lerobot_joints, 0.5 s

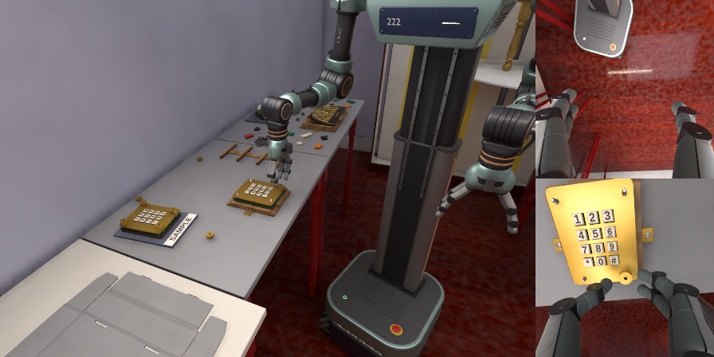R joints -10 9 105 9 -95 167, 366 -279 73, 1 0 -100, -97 -26 -1, 34, tips 0 -26 145, 12 25 147, -12 25 147. L joints -28 5 128 4 -99 -75, 263 250 115, 0 0 -100, -21 98 0, 126, tips 0 75 145, 12 -74 147, -12 -74 147. Torso joints 924. Base. Camera 1011 319 621, -60 -60 -53, -68 73 -6
{"right_j1.pos": -9.7, "right_j2.pos": 9.0, "right_j3.pos": 105.5, "right_j4.pos": 8.9, "right_j5.pos": -94.9, "right_j6.pos": 167.3, "right_grip.pos": 27, "right_thumb_x.pos": 0.0, "right_thumb_y.pos": -25.7, "right_thumb_z.pos": 145.5, "right_index_x.pos": 11.5, "right_index_y.pos": 25.2, "right_index_z.pos": 146.8, "right_middle_x.pos": -11.5, "right_middle_y.pos": 24.8, "right_middle_z.pos": 146.6, "left_j1.pos": -28.1, "left_j2.pos": 4.5, "left_j3.pos": 127.7, "left_j4.pos": 3.9, "left_j5.pos": -99.5, "left_j6.pos": -75.0, "left_grip.pos": 100, "left_thumb_x.pos": 0.0, "left_thumb_y.pos": 75.1, "left_thumb_z.pos": 145.4, "left_index_x.pos": 11.5, "left_index_y.pos": -74.1, "left_index_z.pos": 146.5, "left_middle_x.pos": -11.5, "left_middle_y.pos": -74.1, "left_middle_z.pos": 146.5, "t1.pos": 924.0, "forward.pos": 0.0, "left.pos": 0.0, "turn_left.pos": 0.0}

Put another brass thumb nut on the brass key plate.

{"right_j1.pos": -9.4, "right_j2.pos": 9.1, "right_j3.pos": 105.9, "right_j4.pos": 9.1, "right_j5.pos": -95.7, "right_j6.pos": 167.4, "right_grip.pos": 27, "right_thumb_x.pos": 0.0, "right_thumb_y.pos": -26.4, "right_thumb_z.pos": 145.1, "right_index_x.pos": 11.5, "right_index_y.pos": 25.6, "right_index_z.pos": 146.7, "right_middle_x.pos": -11.5, "right_middle_y.pos": 25.5, "right_middle_z.pos": 146.6, "left_j1.pos": -27.7, "left_j2.pos": 4.3, "left_j3.pos": 127.4, "left_j4.pos": 3.8, "left_j5.pos": -99.7, "left_j6.pos": -75.1, "left_grip.pos": 100, "left_thumb_x.pos": 0.0, "left_thumb_y.pos": 75.2, "left_thumb_z.pos": 145.4, "left_index_x.pos": 11.5, "left_index_y.pos": -74.1, "left_index_z.pos": 146.5, "left_middle_x.pos": -11.5, "left_middle_y.pos": -74.1, "left_middle_z.pos": 146.5, "t1.pos": 924.0, "forward.pos": 5.3, "left.pos": -1.1, "turn_left.pos": 0.0}
